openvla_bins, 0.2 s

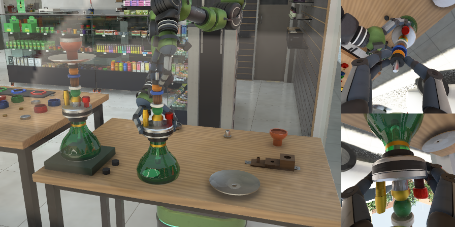R -45 48 1150, 25 82 -52, 95 -10 30, 94, tips 0 -53 145, 12 58 146, -12 57 146. L -36 -108 1100, -21 91 37, 34 42 -84, 28, tips 0 21 144, 12 -23 146, -12 -24 146. Base. Camera 1277, 0 -95 -31

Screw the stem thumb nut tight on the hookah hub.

128 128 128 128 128 128 160 128 128 128 128 128 128 128 128 128 128 128 129 128 130 128 54 128 129 128 128 129 127 128 128 128 128 128 128
